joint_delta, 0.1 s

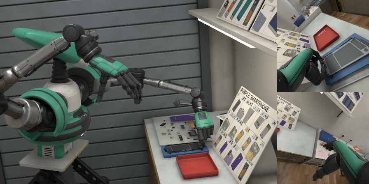R joints 20 118 20 94 -65 83 -167, 415 -413 1301, 0 0 -100, 100 0 0, 96, tips 15 -12 123, 21 106 124, 4 106 125, -13 107 122, -28 104 102. L joints 83 58 -87 78 118 -60 -64, 550 267 881, 0 -1 -100, -31 95 -1, 3, tips 18 -34 106, 19 -58 108, 6 -45 64, -10 -43 57, -22 -42 52. Torso joints 257. Base. Camera 797 -1554 1650, -26 93 -27, 96 25 -9

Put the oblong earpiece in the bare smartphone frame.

L511495474494511514492497t500497498i501504498m500500500r500500500l501501501
